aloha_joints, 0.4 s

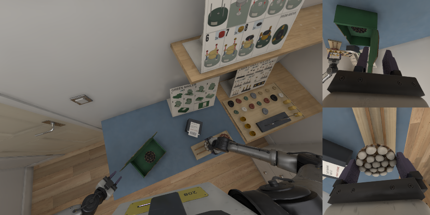R joints -10 64 -56 108 28 -50 -45, 167 -381 117, 0 -1 -100, -98 -18 0, 89. L joints -9 74 -81 122 -58 -30 82, 114 292 200, 45 -44 -78, 77 63 9, 36. Torso joints 751. Base. Head -12 69. Camera 215 -11 975, 35 -7 -93, -20 -98 0
[-0.151, 1.295, -1.406, 2.126, -1.004, -0.520, 1.425, 0.38, -0.170, 1.122, -0.976, 1.894, 0.487, -0.865, -0.780, 0.95, 0.751, 0.000, 0.000, 0.000, -0.201, 1.200]

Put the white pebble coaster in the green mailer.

[-0.151, 1.296, -1.406, 2.127, -1.004, -0.520, 1.425, 0.38, -0.140, 0.902, -0.997, 1.972, 0.343, -1.124, -0.676, 0.81, 0.751, 0.000, 0.000, 0.000, -0.202, 1.200]
